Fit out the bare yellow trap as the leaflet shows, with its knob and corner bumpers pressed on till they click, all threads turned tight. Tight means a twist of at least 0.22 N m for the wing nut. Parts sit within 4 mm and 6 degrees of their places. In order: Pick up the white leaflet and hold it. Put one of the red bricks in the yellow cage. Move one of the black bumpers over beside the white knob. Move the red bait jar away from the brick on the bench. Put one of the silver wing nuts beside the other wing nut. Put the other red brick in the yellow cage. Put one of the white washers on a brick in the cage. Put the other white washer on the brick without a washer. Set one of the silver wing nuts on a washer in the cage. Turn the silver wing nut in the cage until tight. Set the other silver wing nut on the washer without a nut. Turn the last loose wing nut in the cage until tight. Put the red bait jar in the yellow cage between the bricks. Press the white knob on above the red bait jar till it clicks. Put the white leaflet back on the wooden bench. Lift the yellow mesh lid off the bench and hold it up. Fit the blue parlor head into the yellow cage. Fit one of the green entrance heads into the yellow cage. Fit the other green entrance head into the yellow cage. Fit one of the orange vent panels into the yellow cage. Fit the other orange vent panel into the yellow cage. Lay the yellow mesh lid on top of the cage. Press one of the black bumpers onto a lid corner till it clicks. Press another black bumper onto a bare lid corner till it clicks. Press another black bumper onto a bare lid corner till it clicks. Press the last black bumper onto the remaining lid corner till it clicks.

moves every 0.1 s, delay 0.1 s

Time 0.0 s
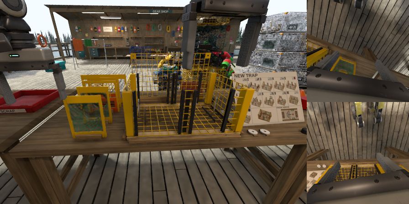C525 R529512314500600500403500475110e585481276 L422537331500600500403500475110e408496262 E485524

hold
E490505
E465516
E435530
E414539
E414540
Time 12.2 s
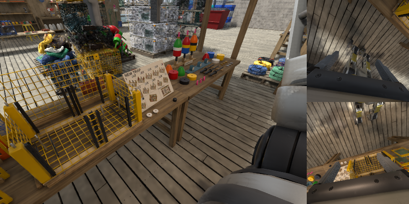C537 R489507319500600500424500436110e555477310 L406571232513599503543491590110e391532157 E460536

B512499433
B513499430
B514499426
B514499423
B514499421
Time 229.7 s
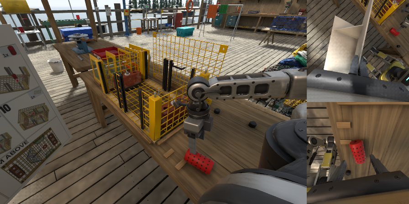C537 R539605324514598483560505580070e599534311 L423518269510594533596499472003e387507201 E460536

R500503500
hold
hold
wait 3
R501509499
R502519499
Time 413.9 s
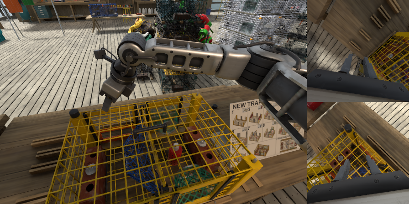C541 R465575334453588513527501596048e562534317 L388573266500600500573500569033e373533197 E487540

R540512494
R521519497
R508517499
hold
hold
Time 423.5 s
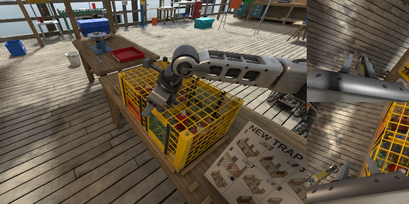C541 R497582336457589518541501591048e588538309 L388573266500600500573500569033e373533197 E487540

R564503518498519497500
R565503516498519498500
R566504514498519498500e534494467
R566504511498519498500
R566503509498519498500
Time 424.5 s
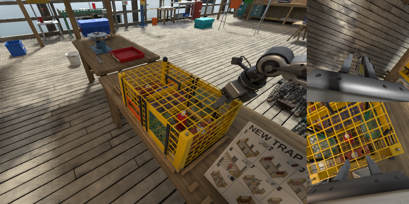C541 R572586348484593533592502538051e622534270 L388573266500600500573500569033e373533197 E487540

R567504496497518499500
R566508494498518499500
R563513492498518499500
R558525491498516499500e505499483
R552538490498514499500e503501488
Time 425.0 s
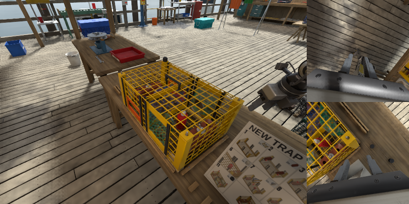C541 R604591345495594533600502509051e626532259 L388573266500600500573500569033e373533197 E487540

R548544489498514499500e502501493
R547544487498514499500e502500497
R547544484498514500500e500501500
R547544483498513500500
R546544483498513500500
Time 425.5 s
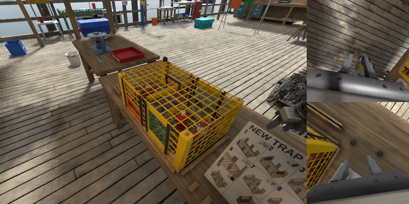C541 R631614337504596529598501483051e626532255 L388572266500600500573500569033e373533197 E487540

R546543484499513499500
R543541484499513499500
R539537485498512500500
R530528489499509500500
R521518493500506499500
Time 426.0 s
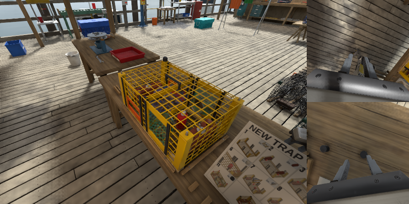C541 R654636329510597524592500461051e624537264 L388572266500600500573500569033e373533197 E487540

R511509496
hold
hold
hold
hold
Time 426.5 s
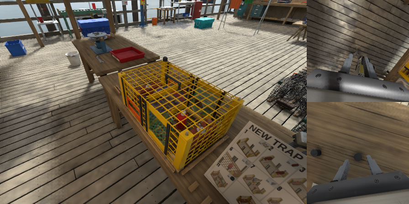C541 R658640328511596524590500457051e623540267 L388572266500600500573500569033e373533197 E487540

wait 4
R499501500
hold
hold
hold
R499511500499501501500
R498523500
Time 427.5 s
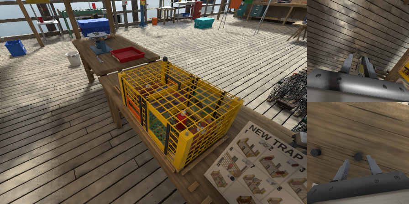C541 R657640328511596524590500457051e623541269 L388572266500600500573500569033e373533197 E487540

R498528501
R500526501
R501522502
R501518503
R500511502
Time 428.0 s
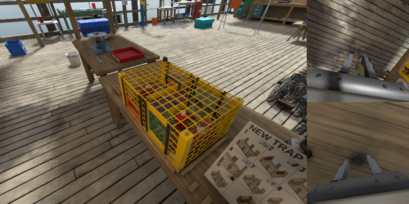C541 R657654328511597523590500457051e617552276 L388572266500600500573500569033e373533197 E487540

hold
hold
R501499500500500500460
R501500500500500500460
R500500500500500500466
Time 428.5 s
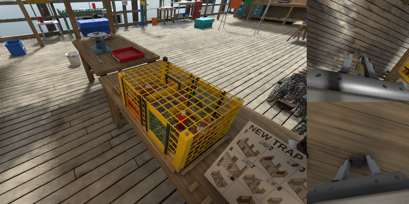C541 R657655329511597523590500457033e617553276 L388572266500600500573500569033e373533197 E487540

hold
hold
hold
R500487500
R499472500500499500500
R491460499500494500500
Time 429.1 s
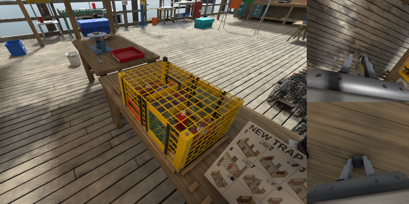C541 R657652329511597523590500457031e619547273 L388572266500600500573500569033e373533197 E487540

R479454499499488500500
R468450498498482500500
R462449499498478500500
R459448499498476500500e509485463
R458448498498475501500e505491468
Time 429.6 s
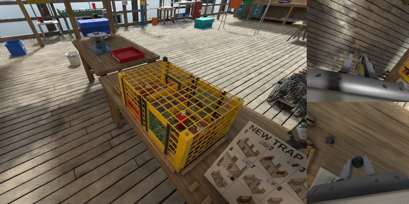C541 R642626328505597523599499485031e627532254 L388572266500600500573500569033e373533197 E487540

R458448498498475501500e503495473
R458448498498475500500e501496480
R458448498498474500500
R457449498498474501500
R455451498498473501500
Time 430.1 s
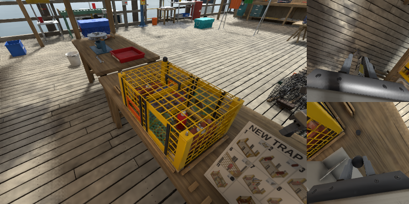C541 R622601327496598521597498526031e627531245 L388573266500600500573500569033e373533197 E487540

R451456497498471501500
R443471496498467501500
R436487496499462502500
R432495496499460502500
R432495495500460502500
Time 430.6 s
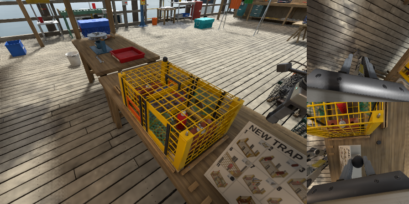C541 R594582325485598513566500575031e627531250 L388573266500600500573500569033e373533197 E487540

R433495495500460503500
R434495495500460503500
R434496495500460503500
R435496494500461502500e477504553
R439495494500463502500e472501552
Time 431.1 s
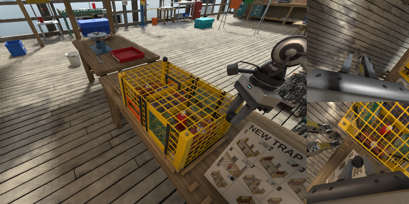C541 R558579322476597498497501600031e621534272 L388573266500600500573500569033e373533197 E487540

R445495495500467502500
R459497497500475502500
R472498498500483502500
R486499498500491501500
hold
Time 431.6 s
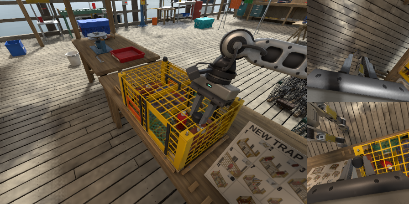C541 R532577320478596485445500584031e607534294 L388573266500600500573500569033e373533197 E487540

hold
hold
hold
hold
hold
R495511497
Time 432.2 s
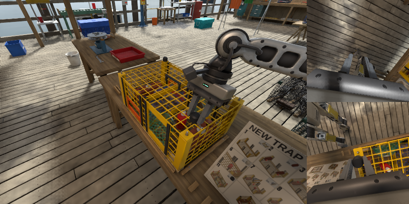C541 R531577320478596485443500582031e606535295 L388573266500600500573500569033e373533197 E487540

R490522494501500499500
R489525493
R492522494
R496513497500500500500
hold
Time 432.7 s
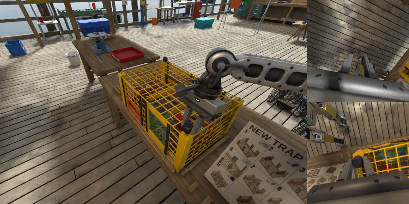C541 R527588317479597486443500582031e605538296 L388573266500600500573500569033e373533197 E487540

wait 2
R500501500
R500504500
R500506500
R500506500
R500504500
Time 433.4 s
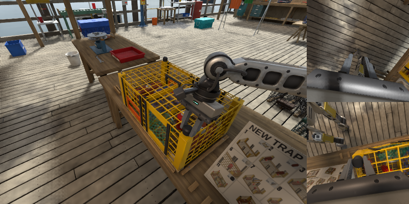C541 R527590317479597486443500582031e604539297 L388573266500600500573500569033e373533197 E487540

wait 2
R500500500
hold
R500501500
R500503500
R500505500
R500506500
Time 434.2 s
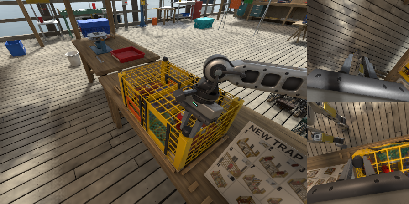C541 R527591317479597486443500582031e604539296 L388573266500600500573500569033e373533197 E487540

R500506500
R500505500
R500508500
R500510500
R500512500
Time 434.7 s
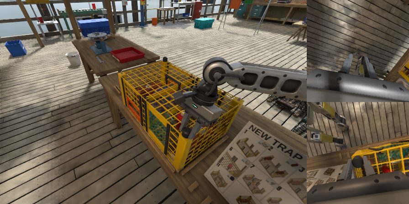C541 R527592317479597486443500582031e604540297 L388573266500600500573500569033e373533197 E487540

R500513500
R500513500
R500514500
R500516500
R500517500
R500517501
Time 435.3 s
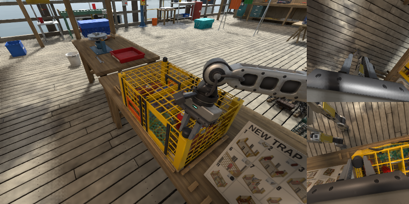C540 R527593317479597486443499582031e605541297 L388573266500600500573500569033e373533197 E487540

R500516501
R500517501
R500518501
R500519501
R500501502500500500500
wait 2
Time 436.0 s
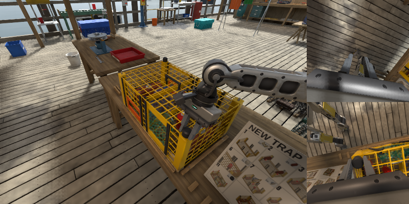C540 R527593317479597485443500582031e605541297 L388573266500600500573500569033e373533197 E487540

hold
hold
hold
R500500500500500500500
hold
L500501500
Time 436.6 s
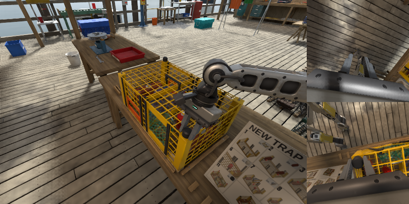C541 R527593317479597485443500582031e605541296 L388573266500600500573500569033e373533197 E487540

hold
hold
R500500500500500500517
hold
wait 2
R501494501500500499500
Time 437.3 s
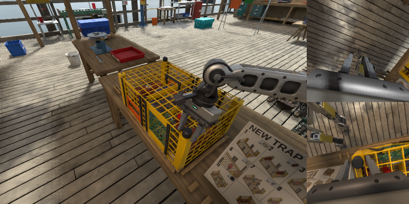C541 R527593317479597485443500582048e605541296 L388573266500600500573500569033e373533197 E487540

R501482502
R507472505500506498500
R519467509500515497500
R534474515500526497500
R548490522501538497500
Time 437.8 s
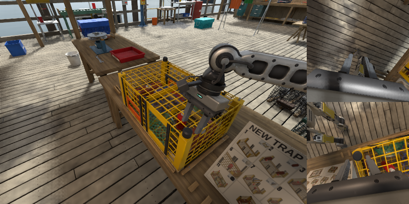C541 R531583319480597488452501588048e606537295 L388573266500600500573500569033e373533197 E487540

R557502525501545497500
R560505526501547497500
R559504526500547497500
R559504526500547497500
R560505526501547497500
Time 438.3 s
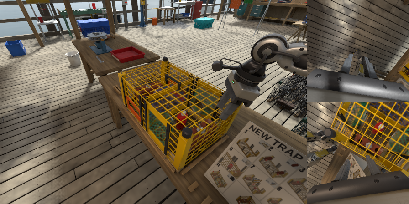C541 R563581334483598506538501592048e620534275 L388573266500600500573500569033e373533197 E487540

R560505526503547498500
R560504526503547499503
R561504526503547500500
R561504525504547500500
R560504525504547500500
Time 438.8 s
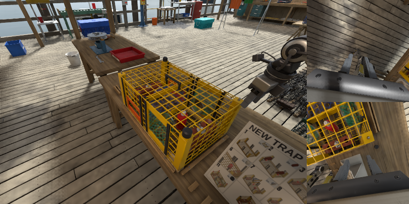C541 R593583346495598518593498537051e623534269 L388573266500600500573500569033e373533197 E487540

R555513523504542500500
R545531519504535500500
R534547514503526500500
R523557510503518500500e495508512
R513562506502511500500e494508513
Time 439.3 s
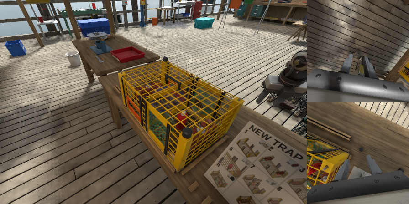C541 R620596357509597523594499466051e621536273 L388573266500600500573500569033e373533197 E487540

R505564503e491514516
R501562502
R499560500500500500500
R499550500
R499535500
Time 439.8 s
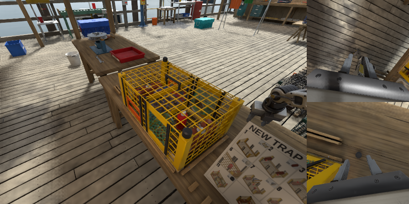C541 R624632359512597523590499456051e615547282 L388573266500600500573500569033e373533197 E487540

R499520500
R499509500
hold
hold
hold
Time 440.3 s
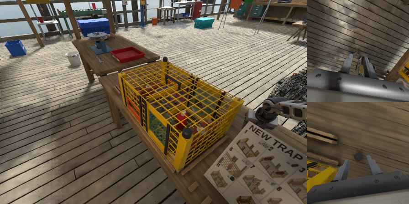C541 R624639359512597523590499457051e613549284 L388573266500600500573500569033e373533197 E487540

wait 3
R500511499
R499523499
R499529499500499500500
R500528501
R501524502
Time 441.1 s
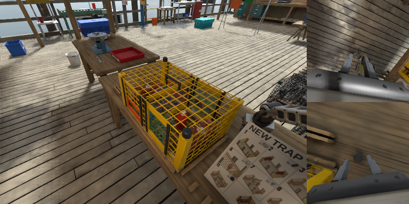C541 R624647358512597523590499457051e610554286 L388573266500600500573500569033e373533197 E487540

R501519502
R501511502
hold
hold
R500499499500500500460
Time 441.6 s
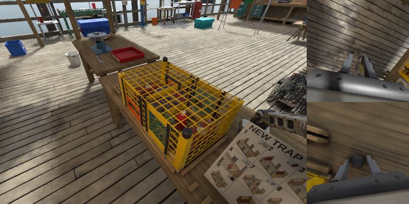C541 R624656359512597523590500457051e605561289 L388573266500600500573500569033e373533197 E487540

R500500500500500500460
R500500500500500500464
hold
hold
hold
hold
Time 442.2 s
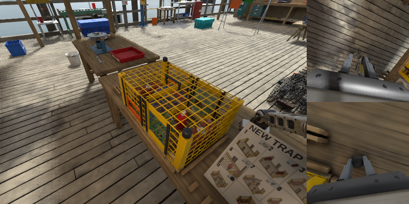C541 R624656359511597523590500457030e605560289 L388573266500600500573500569033e373533197 E487540

hold
R500488500
R500475500
R500462500
R499453500500501500500
R498445500
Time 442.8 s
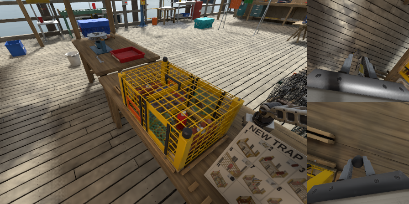C541 R624640359512596524590499457030e612550284 L388573266500600500573500569033e373533197 E487540

R498441500500502501500
R497439500500503501500
R495440500499504501500
R489441501498508501500
R484442502498514501500
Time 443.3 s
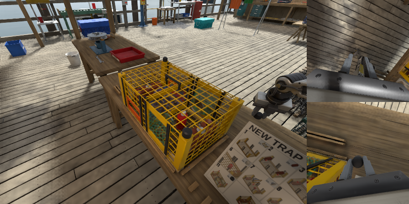C541 R622611359512597523588500452030e619540277 L388573266500600500573500569033e373533197 E487540

R478444503498519502500
R473448503498523502500e493490514 Le500501500
R465457504499531501500e489490522
R458467505499538499500
R457479505500539498500
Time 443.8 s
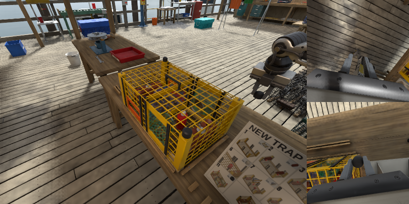C541 R605582361520597512551500414030e614534285 L388573266500600500573500569033e373533197 E487540

R460487505501536497500
R469492503501528498500
R479495502501519499500
R490498501500510500500
hold
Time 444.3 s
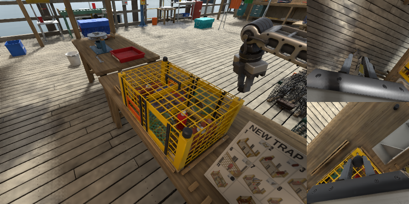C541 R590577362526596503510501400030e606533295 L388573266500600500573500569033e373533197 E487540

hold
R500500500500500500500
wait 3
R505511501500500499500
R510522502
R511525502
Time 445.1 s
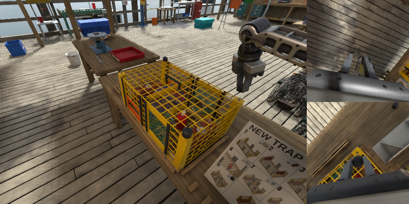C541 R591581363527596502508500400030e606534296 L388573266500600500573500569033e373533197 E487540

R509520502500500499500
R504511501
R501504500
hold
hold
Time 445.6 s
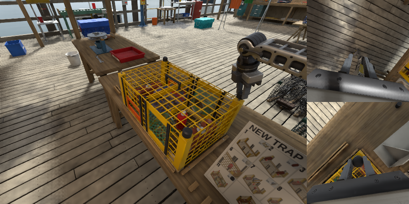C541 R594588363528596502508500400030e606536295 L388573266500600500573500569033e373533197 E487540

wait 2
R500501500
R500503500
R500505500
R500506500
R500505500
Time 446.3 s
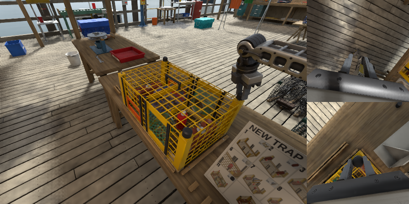C541 R594589363528596502508500400030e606537295 L388573266500600500573500569033e373533197 E487540

hold
hold
hold
R500501500
R500503500
R500505500
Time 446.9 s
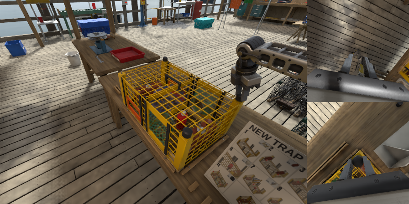C541 R594590363528596502508500400030e606537295 L388573266500600500573500569033e373533197 E487540

R500505500
R500507500
R500509500
R500511500
R500514500
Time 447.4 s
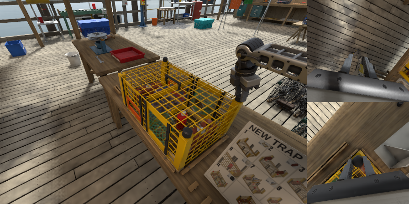C540 R595591364528596503508501400030e606538296 L388573266500600500573500569033e373533197 E487540

R500515500
R500517500
R500518500
R500519500
R500519501
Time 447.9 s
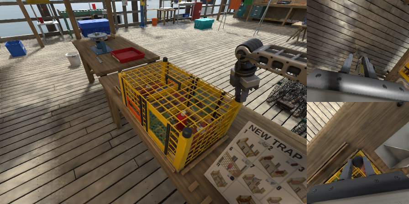C540 R595591364529596503508501400030e606538296 L388573266500600500573500569033e374533198 E487540

R500520501
R500521501
R500522501
R500523501
R500524501
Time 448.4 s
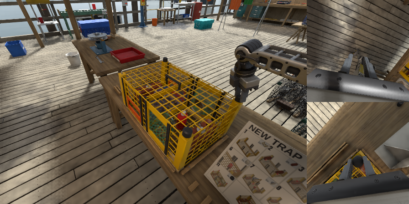C540 R595592364529596503508501400030e606538297 L388573266500600500573500569033e374533198 E487540

R501503503499500500500
R501503502499500501500
hold
hold
hold
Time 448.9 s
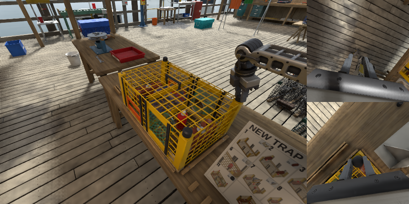C541 R595592364529596502508500400030e606538296 L388572266500600500573500569033e373533197 E487540

hold
R500501501500500500500
hold
hold
L500501500
hold
R500500500
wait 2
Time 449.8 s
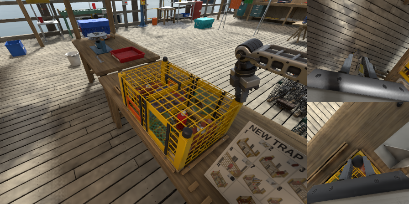C541 R594592363529596502508500400030e606538295 L388573266500600500573500569033e373533197 E487540

hold
R500500500500500500518
hold
hold
hold
R499496500500500501500
